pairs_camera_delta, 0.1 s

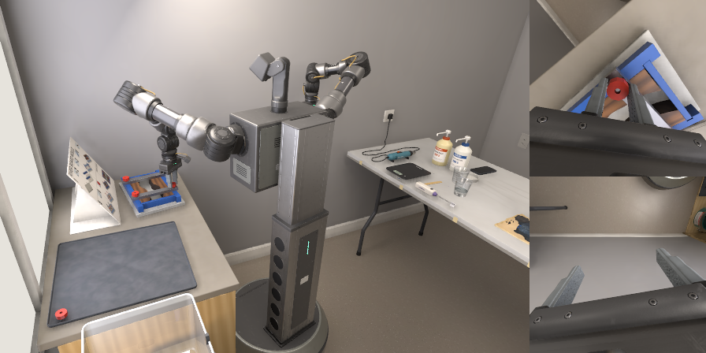R 247 -302 1952, -4 89 45, -78 26 -57, 110. L -434 33 1641, -3 89 45, -37 41 -83, 31. Base. Camera 869, 4 -89 -45

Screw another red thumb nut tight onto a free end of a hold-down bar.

R: position x=+0 y=+0 z=+0 | L: position x=-1 y=-1 z=+0 rotation rx=+0.6 ry=-7.4 rz=-3.6 grip=+15 | base forward=+0 left=+0 turn_left=+0.0
